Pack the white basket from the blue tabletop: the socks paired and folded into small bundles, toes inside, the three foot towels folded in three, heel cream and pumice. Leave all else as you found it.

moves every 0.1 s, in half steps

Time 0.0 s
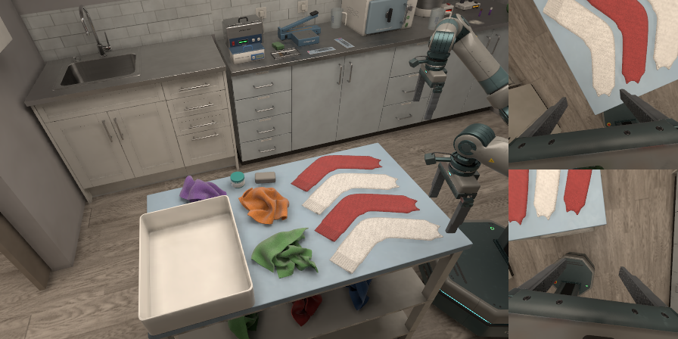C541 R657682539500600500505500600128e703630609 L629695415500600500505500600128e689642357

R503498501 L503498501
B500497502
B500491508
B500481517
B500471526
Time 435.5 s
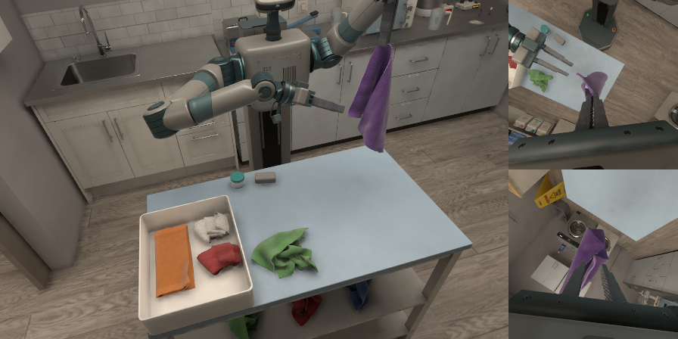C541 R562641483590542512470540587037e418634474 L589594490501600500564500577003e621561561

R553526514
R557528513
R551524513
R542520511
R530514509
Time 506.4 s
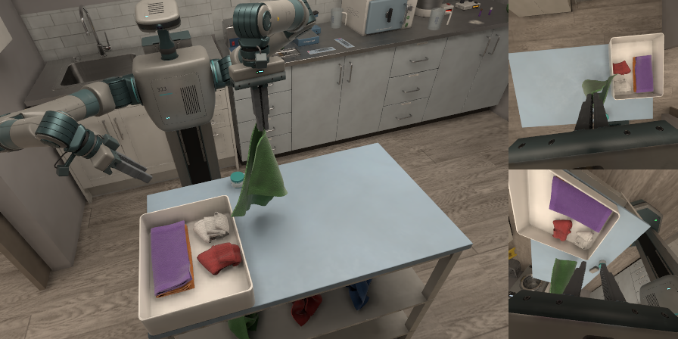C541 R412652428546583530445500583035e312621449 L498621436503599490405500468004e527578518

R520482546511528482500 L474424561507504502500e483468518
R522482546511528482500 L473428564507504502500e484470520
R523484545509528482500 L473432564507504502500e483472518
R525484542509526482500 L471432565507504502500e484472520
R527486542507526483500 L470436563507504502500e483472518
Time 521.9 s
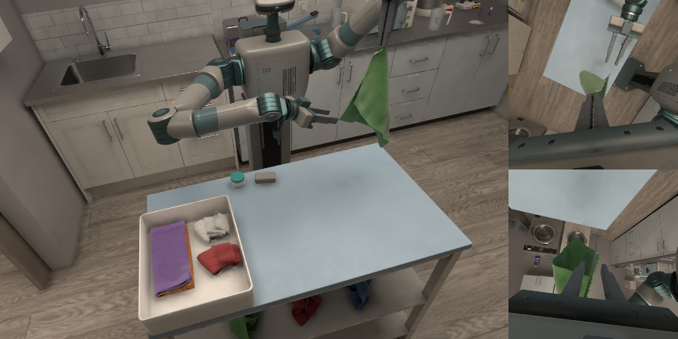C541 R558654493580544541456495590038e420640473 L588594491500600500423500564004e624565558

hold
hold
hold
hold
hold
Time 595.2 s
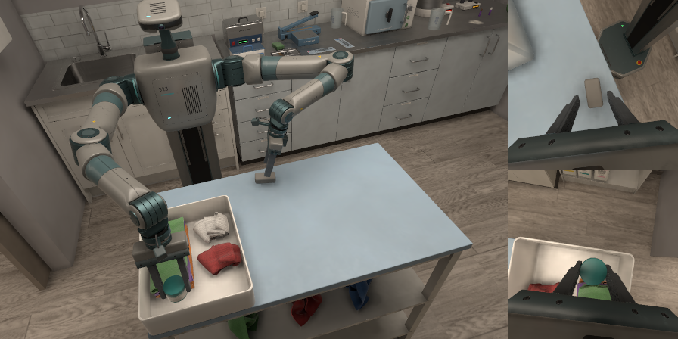C541 R435702362506597477403500474056e372634441 L498714497476597500500500600067e573637557

hold
hold
hold
hold
R497496505
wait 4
R497514503 L494508502
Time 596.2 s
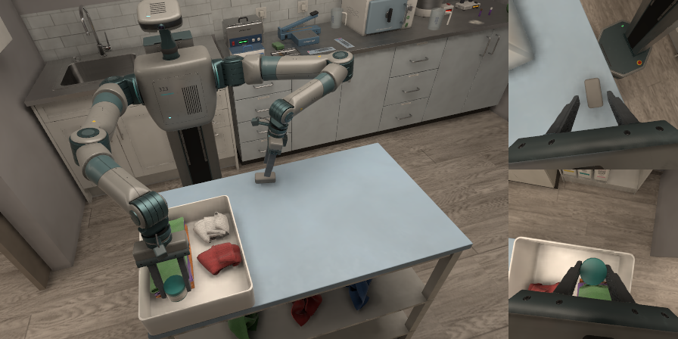C541 R435702362506597476403500474056e372633441 L498714497476597500500500600067e573637557

R497530503 L492518503
R497544503 L491528503
R497548503 L490530501
R497548503 L490532501
R497548503 L488530502e496506482
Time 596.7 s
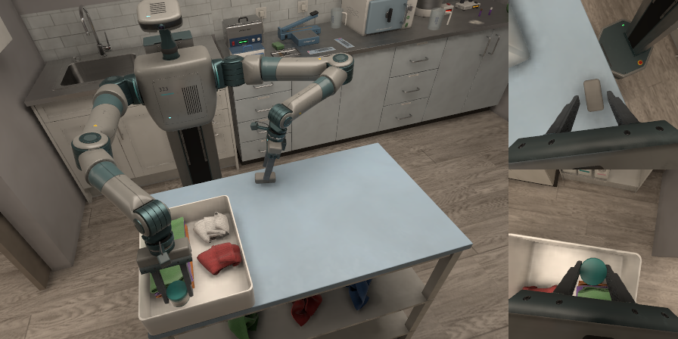C541 R435710362506597476403500474056e372638440 L497719497476597500500500600067e573640555

R497546503 L490530501
R497548503 L491530503
R497548503499500498500 L490530501
R497546503 L490528501
R497532503 L492520503
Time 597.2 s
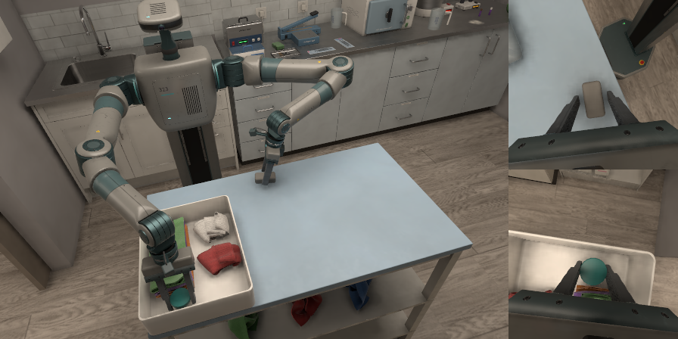C541 R435720362506597476403500474056e372644440 L495726497476597500500500600067e573642552

L494510502
hold
hold
R497498503
hold
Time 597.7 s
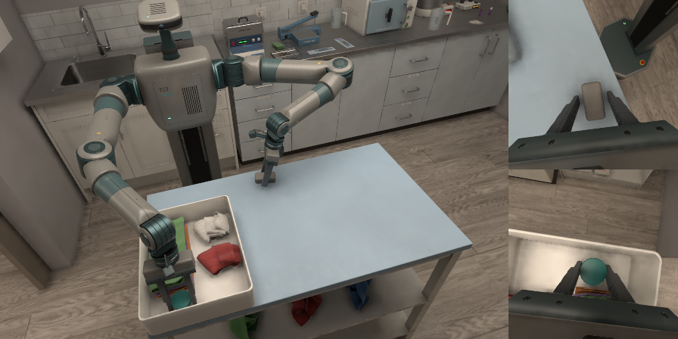C541 R435723362507597476403500474056e372645440 L495727497476597500500500600067e573642552

R497500503
R499502503
R499504503502500499500
R499506503
R497506503
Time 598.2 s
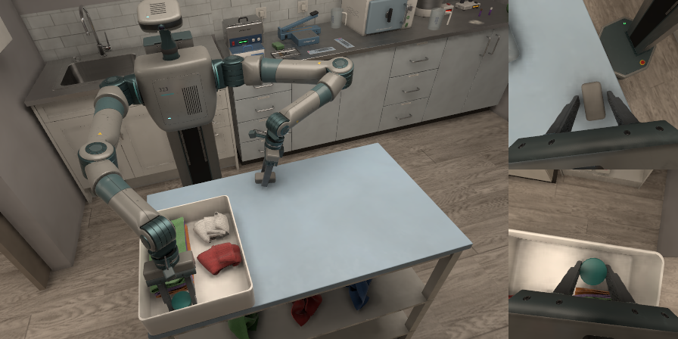C541 R435724362507597477403501474056e373646440 L495727497476597500500500600067e573642552

R497506503
R496506501
R496506501
R497506503
R497498503
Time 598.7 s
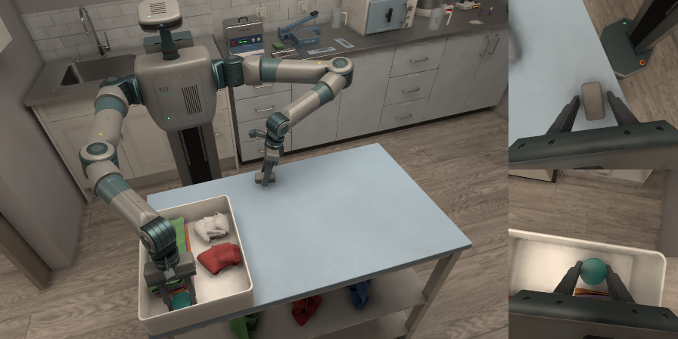C541 R435725362507597477403500474056e373647440 L495727497476597500500500600067e573642552

hold
hold
hold
hold
hold
R497498503500500500497 L498498501500500500497
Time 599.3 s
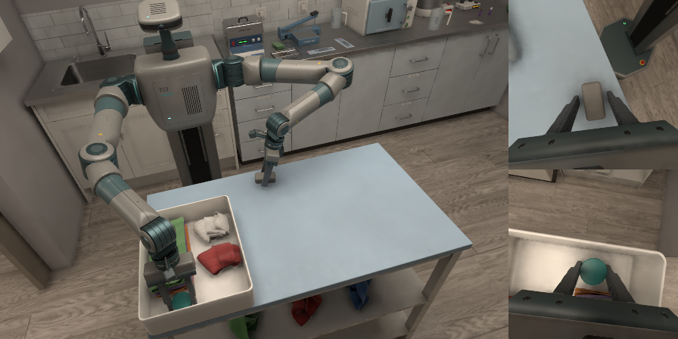C541 R435725362507597477403501474056e373647440 L495727497476597500500500600067e573642552

R497498503498500501497 L498498501500500500497
R499498503498500501497 L498498501500500500497
R498498501498500501497
R498498501500500500497 L496498501500500500497
R496498501500500500497
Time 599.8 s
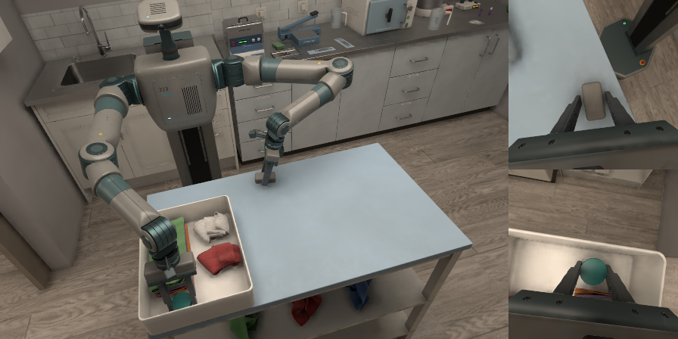C541 R435725362506597477403500474056e373647440 L495727497476597500500500600058e573642552

R497498503500500500497 L498498501500500500497
R497498503500500500521
L498498501500500500497
hold
L496498501499500498497
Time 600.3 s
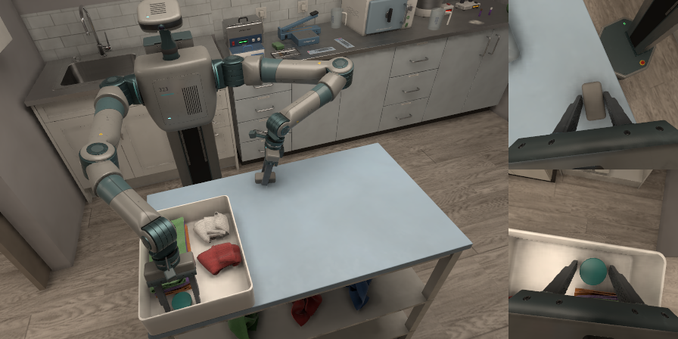C541 R435725362506597477403500474077e373647440 L495727497476597500500500600052e573642552

hold
L497498503500500500497
L499498503500500500500
L499498503500500500497
hold
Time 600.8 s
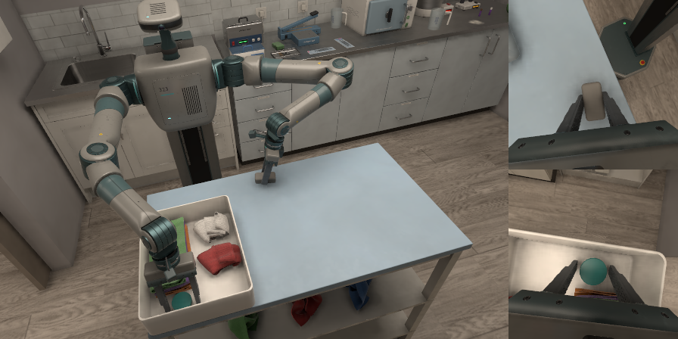C541 R435725362506597477403500474077e373647440 L495727497476597500500500600045e573642552

L498498501500500500497
hold
L498498501500500500497
R497496503 L498498501500500500497
R496486506 L498498501500500500497
R496472508 L498498501500500500497
R494454513 L498498501500500500497
R495444516 L496498501500500500497
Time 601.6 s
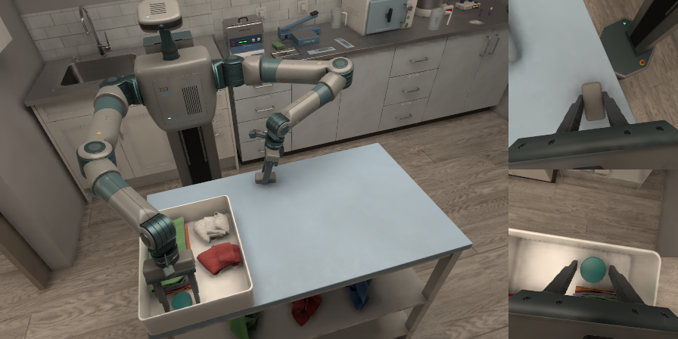C541 R435721363506597477403500474077e372644440 L495727497476597500500500600044e573642552

R493438517 L496498501500500500497
R493438517 L497498503500500500497
R493438517
R493438517 L499498503
R493436517
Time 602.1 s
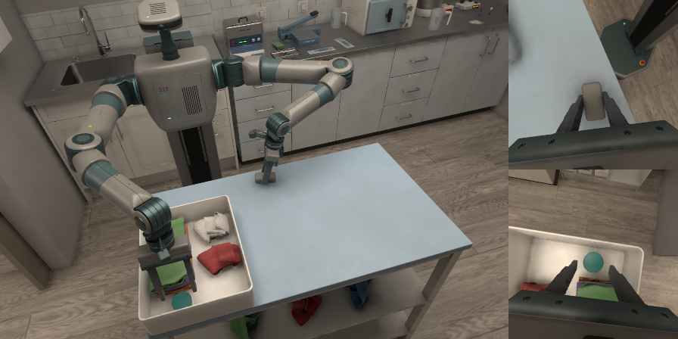C541 R434709366506597477403500474077e367637440 L495727497476597500500500600044e573642552

R493434517 L498498501500500500497
R494434519 L498498501499500498497
R494434519 L498498501499500498497
R494454513
R496472508 L498498501500500500500
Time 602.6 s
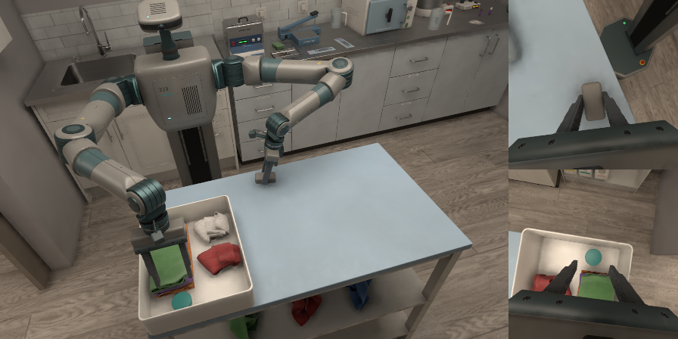C541 R433696369506597477403500474077e363629440 L495727497476597500500500600044e573642552

hold
L498498501500500500497
L498498501500500500497
L496498501500500500497
R487488511 L497478497500496500497
R473468526 L499444490500488500500
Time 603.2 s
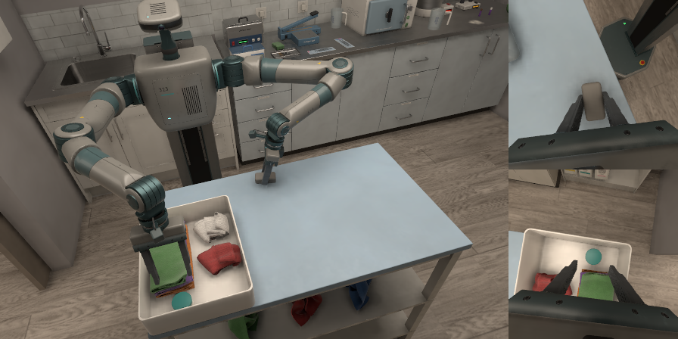C541 R433695369506597477403500474077e363628440 L495727497476597500499500600044e573642552

R457450542 L497412480500482500500
R448440551 L495398472499476498500
R444444554502500499500 L492402465499474498500e495456485
R444448554 L494412458500472500500e491456478
R444454554504500501500 L494424451500470500500
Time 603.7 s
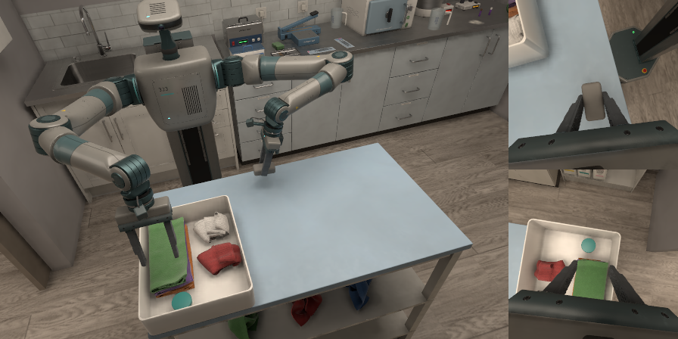C541 R423685378506597477403500474077e348621441 L494709491477597496483500599044e572634551

R442456555 L492436446500468500500
R441460556504500501500 L489442436500466500500
R437462557504500501500 L484448425500464500500
R435466558 L482450413498460501500
R433468558504500501500e433478520 L479454406498458501500e466464429
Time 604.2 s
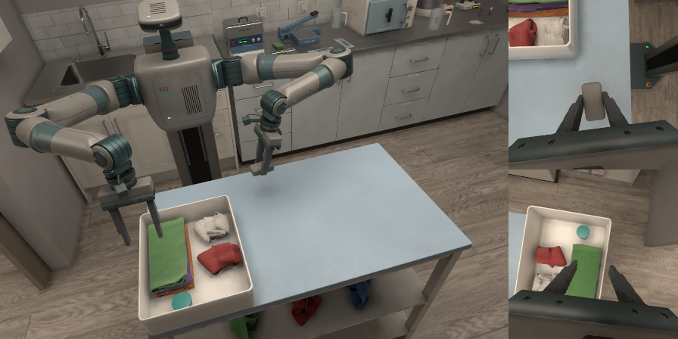C541 R412677390506597478403500474077e332615444 L492697477478597491460499592044e568628542

R435470558504500501500 L477458398498456501500
R435470558505500503500 L475460394499456498500
R439472556 L472466389499454498500
R442474555504500501500 L471470387497454499500
R446476552504500501500 L470476386498454501500e442474414
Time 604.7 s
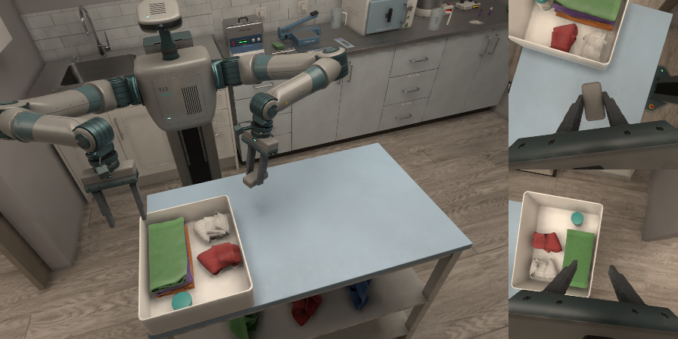C541 R399671401505598481403500474077e318611450 L487690455482597485433500574044e559621525

R449478551504500501500 L471482387498456501500e439474417
R455480549504500501500 L471488387498456501500
R460482549 L468494386497454499500
R463484546504500501500 L465498381497452499500
R466484545 L462500374497452499500
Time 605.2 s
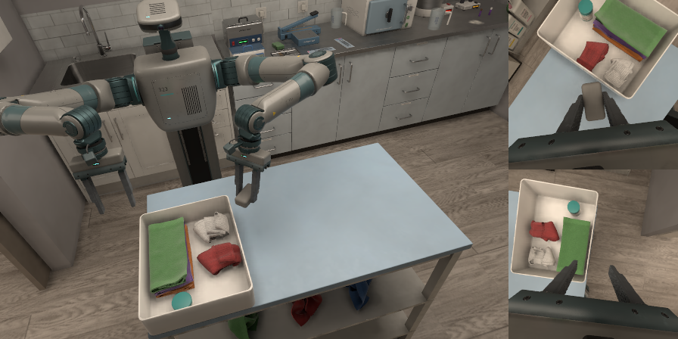C541 R390668411505598483403500474077e308610454 L481688431488597480413500549044e545617508

R466486545 L458502368498450501500e398500403
R469486546503500503500 L458504367498450501500e391504406
R470486544 L456506367498450501500e380508407
R472486541504500501500 L456508369497450499500e373518411
R475488538 L460510374497452499500e367524416
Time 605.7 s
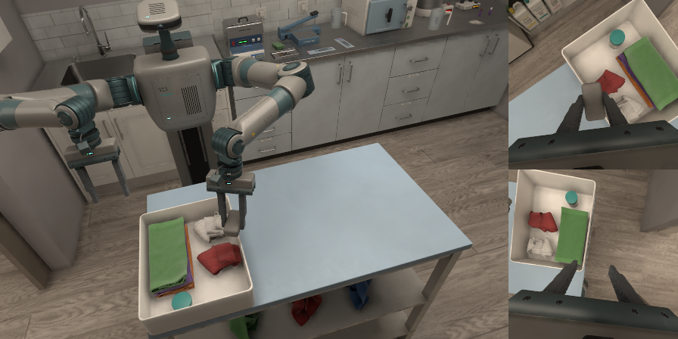C541 R384665419504599485403500474077e301609458 L472689403496597477401499516044e523617489

R478490535 L463512384497454499500e365532423
R481492532503500501500 L469514394497460499500e369538436
R486492528 L476514409496464499500e376538444
R491492522 L484522425497468499500
R493492517 L490532438497472499500
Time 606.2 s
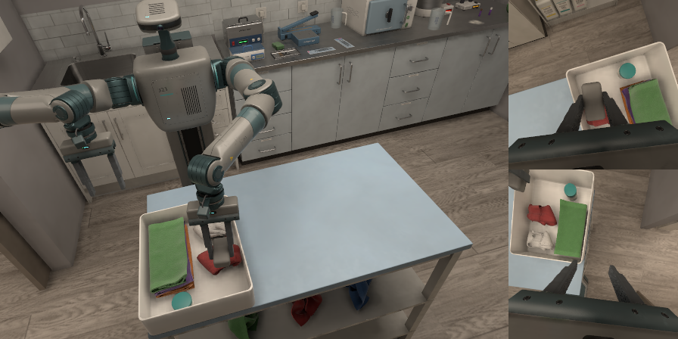C541 R380664425504599486403500474077e297609461 L465692381503597477401500487044e497623476

R494494513 L495546453497476499500
R495496510 L497558465497482499497
L501562477497486499497
L503562489497492499497
L503556497498496501497
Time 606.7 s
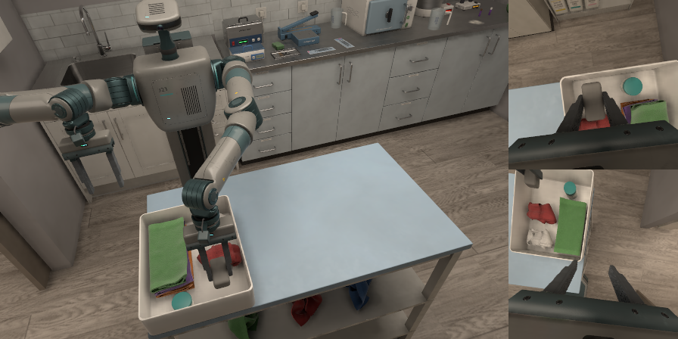C541 R378663426504599486403500474077e296609462 L464704373507597477404500474044e483634472

L503554503500500500497
L502550506500500500497
R501498504 L500550506500500500497
L500548506498500501497
L501548504498500501497
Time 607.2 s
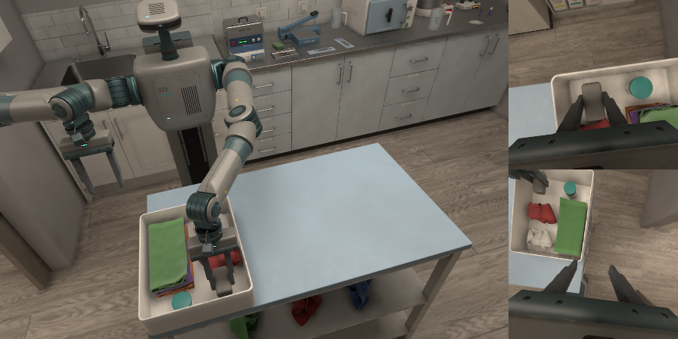C541 R378663426504599486403500474077e296609462 L464715373507597477404500473044e483641471

L501546504498500501497
L501546504500500500497
L500538506
L500522506500500500497
L502506506499500498497
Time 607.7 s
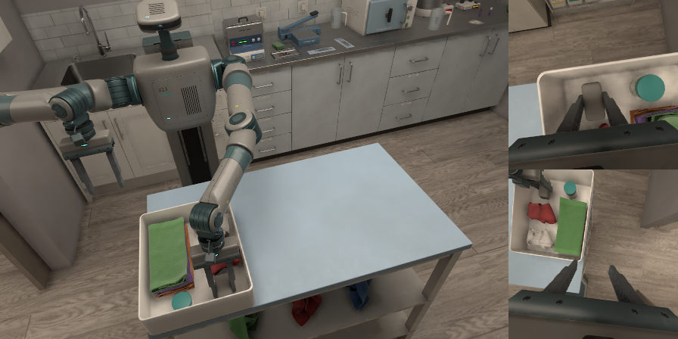C541 R378663426504599487403500474077e296609462 L464724373506597477404500473044e482646471

L504498505499500498497
L502496506500500500497
L501496504500500500497
L501498504500500500497
L502498506500500500497
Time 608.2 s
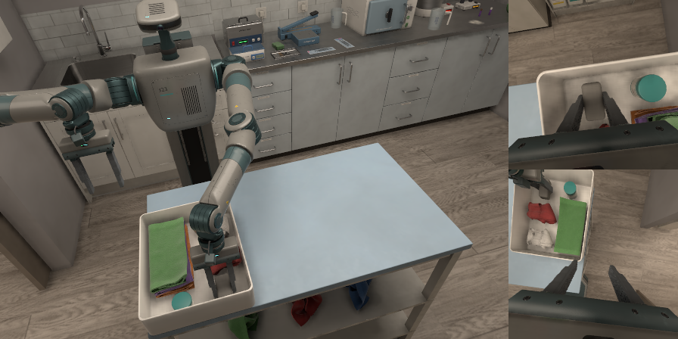C541 R378663426504599486403500474077e296609462 L464724373507597477404500473044e481647471

L502496506500500500497
L502496506498500501497
R503498503 L502496506498500501497
R506498504 L502496506500500500497
R508498504 L502496506500500500497
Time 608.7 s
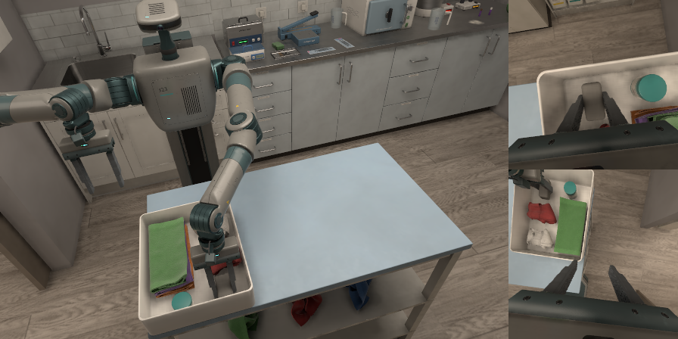C541 R379663426504599486403500474077e296609462 L464724373507597476404500473044e483646471

L499498504
hold
L501498504500500500497
L500496506500500500497e484500497
Re501494502 L500496506500500500497
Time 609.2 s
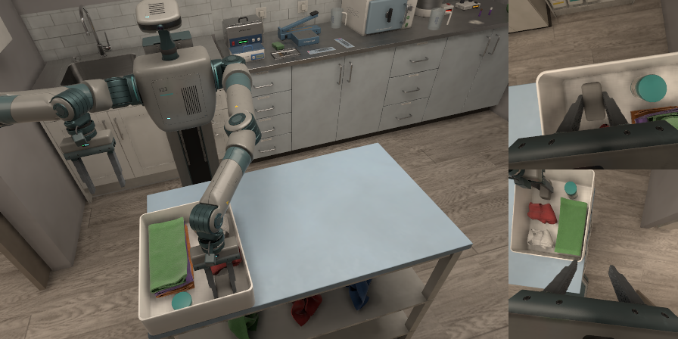C541 R379663426504599487403500474077e297609461 L464724373507597477404500473044e481647471

L502496506500500500497
L502496506500500500497
L502498506498500501497
L502502506498500501497
L502504506498500501497
